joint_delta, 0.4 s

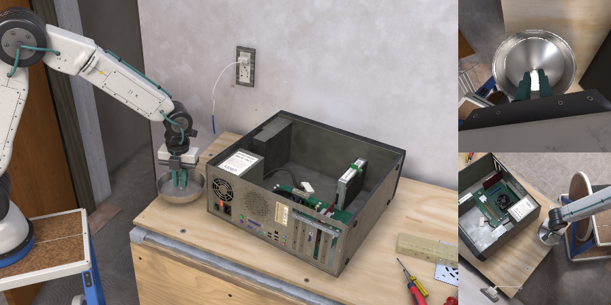R joints 87 19 114 0 46 -57, 258 -550 921, 0 0 -100, -51 -86 0, 16. Camera -808 -350 1725, 80 -27 -54, -31 -95 0

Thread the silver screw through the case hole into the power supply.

R499508502500490453500
